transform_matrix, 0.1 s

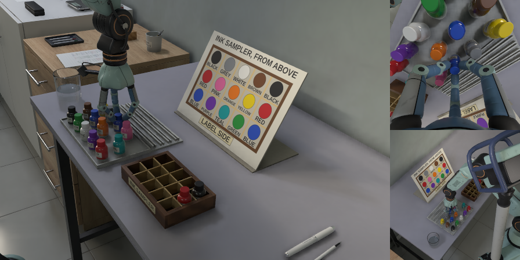R 385 263 806, 0 0 -100, 71 70 0, 21, tips 0 -19 146, 15 9 146, -17 10 146. Base. Camera 479 -731 1343, 10 86 -51, 100 -9 4
matrix: -0.700 0.714 -0.001 0.385 0.714 0.700 -0.002 0.263 -0.001 -0.002 -1.000 0.806; gripper: 0.021; thumb: 0.000 -0.019 0.146; index: 0.015 0.009 0.146; middle: -0.017 0.010 0.146
base: 0.000 0.000 0.000

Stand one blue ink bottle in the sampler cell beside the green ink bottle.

matrix: -0.700 0.714 0.001 0.385 0.714 0.700 -0.001 0.263 -0.001 0.000 -1.000 0.804; gripper: 0.014; thumb: 0.000 -0.016 0.146; index: 0.013 0.007 0.146; middle: -0.015 0.009 0.146
